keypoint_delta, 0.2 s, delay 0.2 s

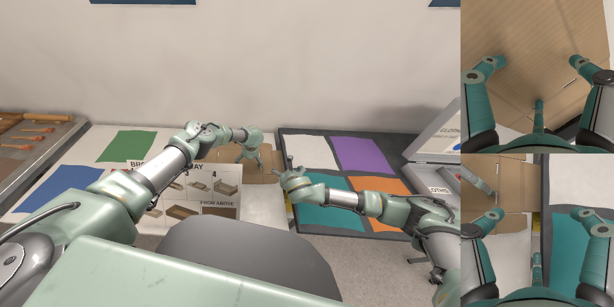R 260 608 372, 19 73 66, 89 15 -43, 116, tips 0 -66 147, 57 33 147, -57 33 146. L 99 680 530, 2 97 25, 10 -25 96, 114, tips 0 64 147, 54 -31 146, -61 -30 146. Base. Head 12 50. Camera 1505, 0 77 64, 100 0 0

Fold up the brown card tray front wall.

R500501502497500501505501497t500499500i501500500m499500500 L483491499503491530498509476t500518500i524485498m486485499 B500500500 E500500
